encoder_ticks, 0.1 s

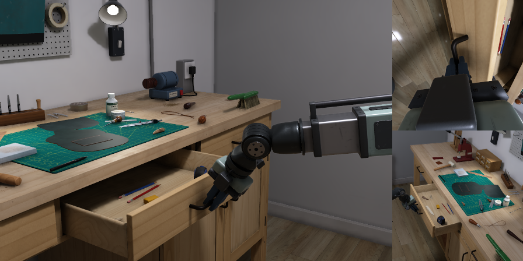R joints 48 81 74 3 -16 -51 -61, 466 -541 40, 18 -52 -83, 27 -79 55, 10. Camera 1133 277 497, -58 -77 -25, -80 60 0
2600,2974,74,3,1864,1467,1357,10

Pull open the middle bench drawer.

2578,2967,34,3,1854,1464,1389,0
